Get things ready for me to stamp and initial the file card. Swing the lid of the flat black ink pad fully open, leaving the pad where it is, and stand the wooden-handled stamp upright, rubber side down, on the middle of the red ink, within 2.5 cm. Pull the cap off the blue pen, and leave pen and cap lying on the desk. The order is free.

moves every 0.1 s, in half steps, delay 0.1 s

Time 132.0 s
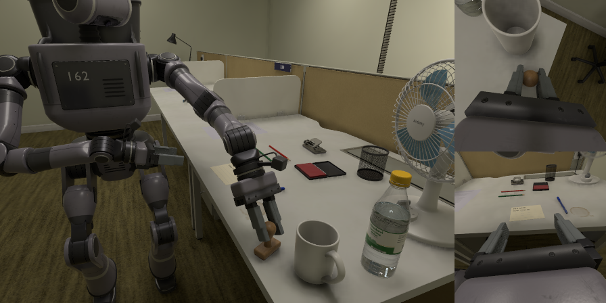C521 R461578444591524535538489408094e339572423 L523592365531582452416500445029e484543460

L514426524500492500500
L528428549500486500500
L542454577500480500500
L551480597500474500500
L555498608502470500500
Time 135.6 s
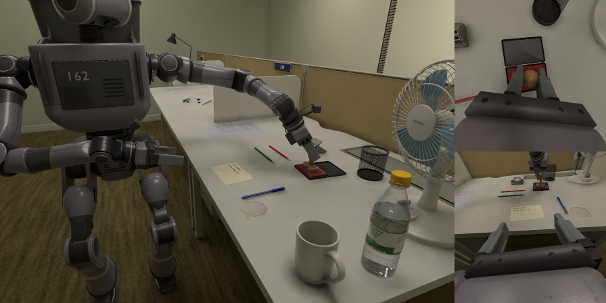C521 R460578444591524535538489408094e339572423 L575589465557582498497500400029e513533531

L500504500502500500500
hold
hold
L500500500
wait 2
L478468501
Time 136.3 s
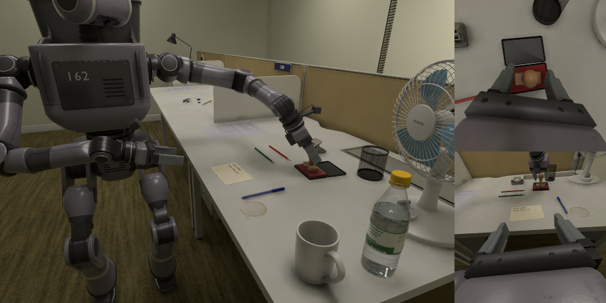C521 R461578444591524535538489408094e339572423 L575589465557582499497500400062e513533530

L452440498500498502497
L434440478499492504500
L428470455498484511500
L429502432497474515497
L430520419498470517494
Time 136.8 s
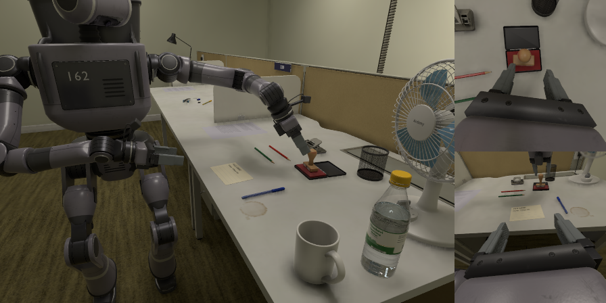C521 R461578444591524535538489408094e339572423 L561579459553585502505499400056e514532530

L429530412498470517500
L431532411498470517497e479542390
L432530417498470517500e484510401
L443524429497474513500e488494419
L465516455498484509500e491494451
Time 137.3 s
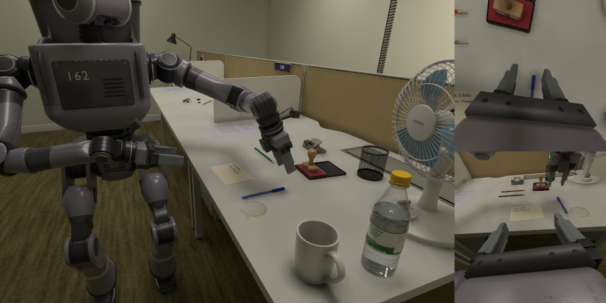C521 R461578444591524535538489408094e339572423 L543587437538592513532500405050e510546503

hold
L498502500
hold
L500500500
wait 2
L500520498500500500491
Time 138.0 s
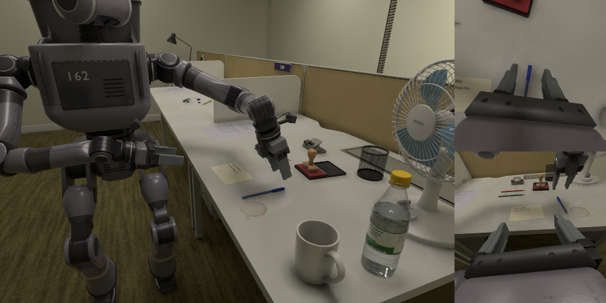C521 R461578444591524535538489408094e339572423 L540588433535593514536500407050e509545497

L498540498500498500482
L498558498
L498560498
L498546498
L500528500
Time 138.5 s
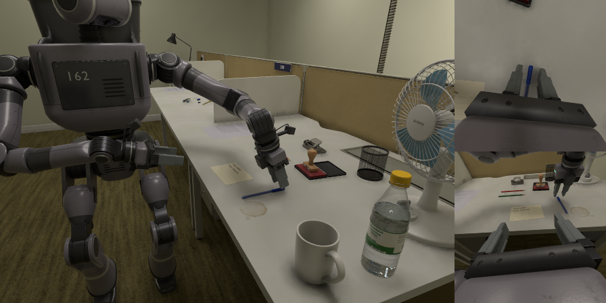C521 R461578444591524535538489408094e339572423 L540598433535593514537500407032e507548496

hold
hold
L500500500500500500468
hold
hold
hold
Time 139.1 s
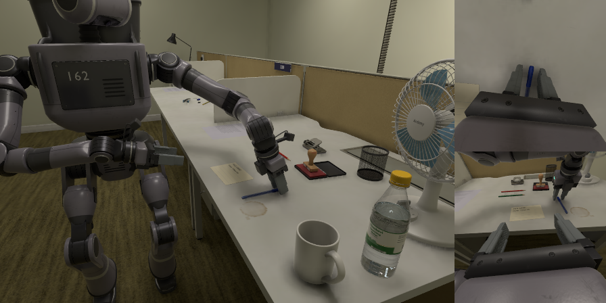C521 R461578444591524535538489408094e339572423 L540602433535593514537500407032e506550496

hold
hold
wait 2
R513510483503508503486 L498470500500502500500
R527522463507516505471 L488442501500506500500
R533526456509520504500 L454440504498512500500
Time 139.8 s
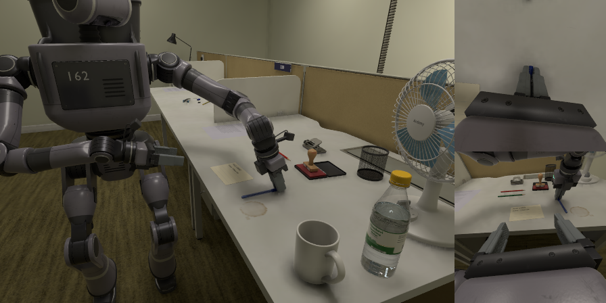C521 R461579443591525533536490407094e339572423 L540600433535593514537500407008e507549496

R533526456509520504460 L416458509500516500500
R531524456509520504461 L392482514502518500500e505500523
R529524456509518504500 L387494515502518502500e505496515
R519516473505512503500 L401502514500514502500e504496507
R508508488 L416502511500512502500e504490501
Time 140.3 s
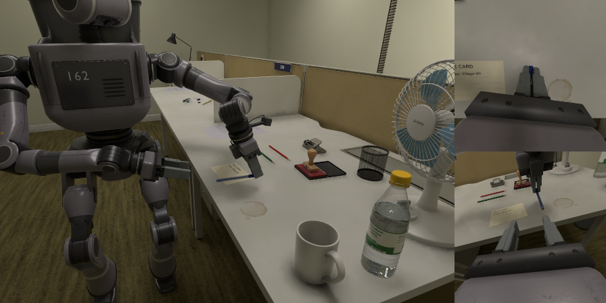C521 R470586430595526518519500402050e346573426 L517590436537593508522500402008e509547502

L448502508
hold
L496502499
hold
hold
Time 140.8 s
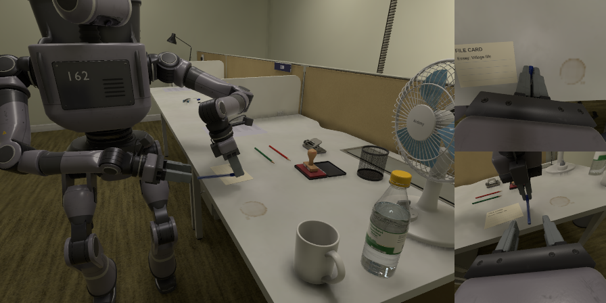C521 R471586430595526517518500402050e347572427 L508591437537593507518500402008e509546502

hold
R522506505500500500491
R546512512502500500482
R559516517
R553516515500498500500
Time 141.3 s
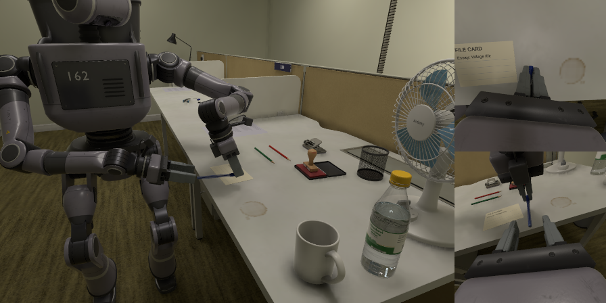C521 R475587431595526517518500402050e351572428 L508591436537593507518500402008e509546502

R531510509
hold
hold
R500500500500500500468
hold
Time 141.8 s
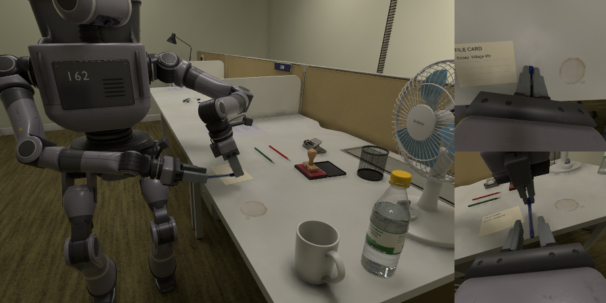C521 R482589433595526518519500402032e359570431 L508591436537593507518500402008e509546501

hold
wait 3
L504500501
L511500502
L517500504500500500500
L526500506
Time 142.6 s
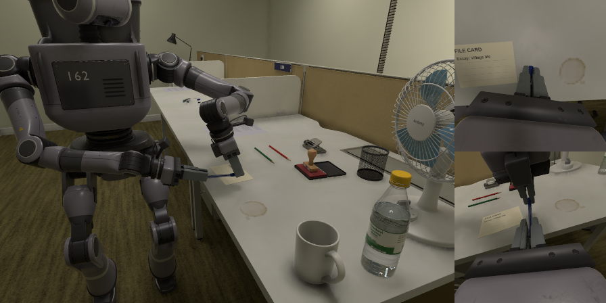C521 R483589433595526518519500402010e359570432 L509591437536593506517500402008e510545502

L543500509
L551500509
L554500510
L545500508
L526500504
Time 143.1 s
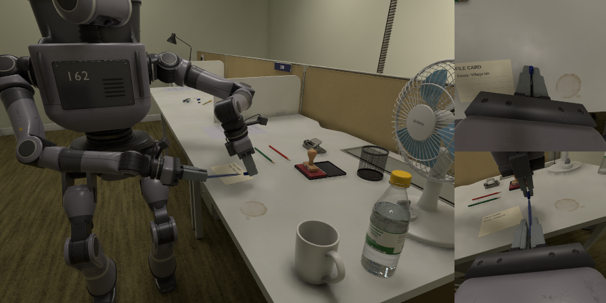C521 R482589433595526518519500402010e359570431 L520591439537593507518500402008e511543506

hold
L502500500
hold
hold
hold
L538504516500498500500
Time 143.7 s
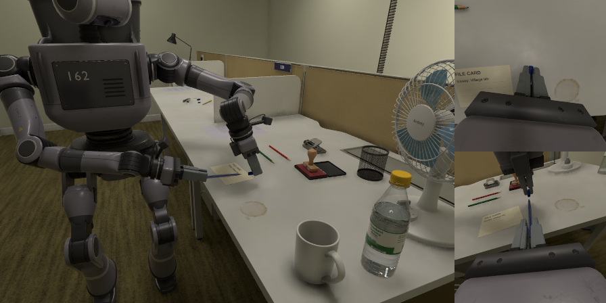C521 R482589433595526518519500402010e359570432 L523591439537593507518500402008e512542507

L576514530500496500500
L588536533500494500500
L565556524
L536552514500498498500
L513534505
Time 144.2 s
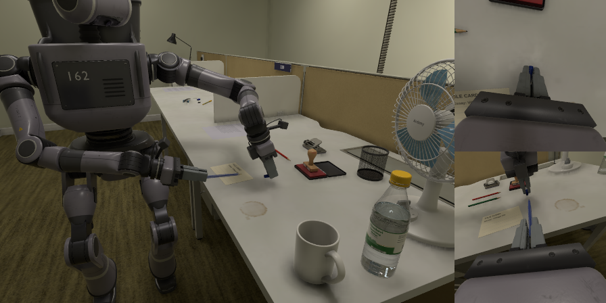C521 R482589433595526518519500402010e359570432 L537597445536593508521500402008e513541512

L500514500
hold
hold
L500502500500500500524
hold
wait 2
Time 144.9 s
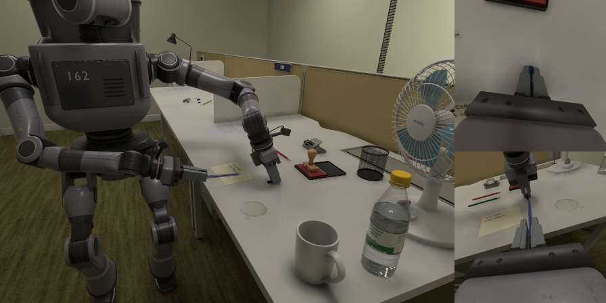C521 R482589433595526518519500402010e359570432 L539602446537593508521500402008e512542513

hold
L498502502
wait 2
L494480499
L483454498
L460432488
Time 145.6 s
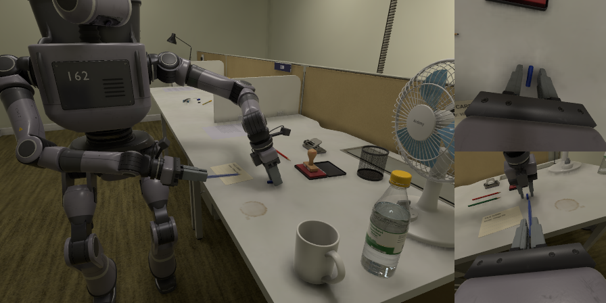C521 R482589433595526518519500402010e359570432 L539601446537593508521500402032e512542513

L434434482500502502500
L410450475
L398470474500502500503
L389482470500504500500e489516451
L393484471e490504445
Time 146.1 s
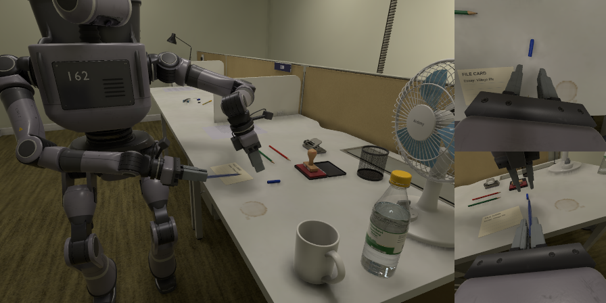C521 R482589433595526518519500402010e359570432 L521587441537593507520500402032e512542508

L413488477e493492450
L435490484500502500500e493490459
L465496491e497490478
Le502486491
L498502498500500502500
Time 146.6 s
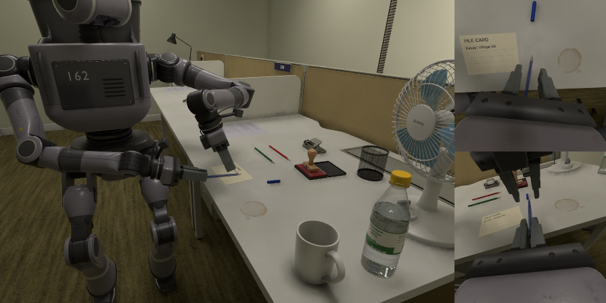C521 R482589433595526518519500402010e359570432 L501584435538592506518499402035e510541497

hold
hold
hold
L491516498500500500497
L483532498
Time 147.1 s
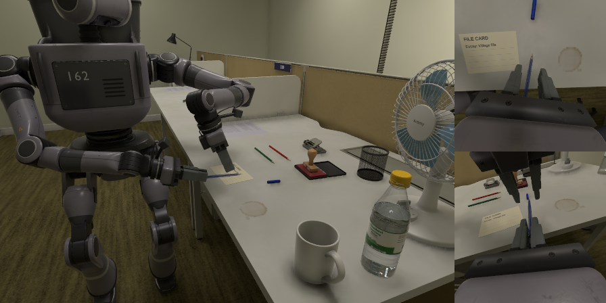C521 R482589433595526518519500402010e359570431 L500584435537593506518500402035e511540497

L483536498
L492528500e497504497
L498514500
hold
hold
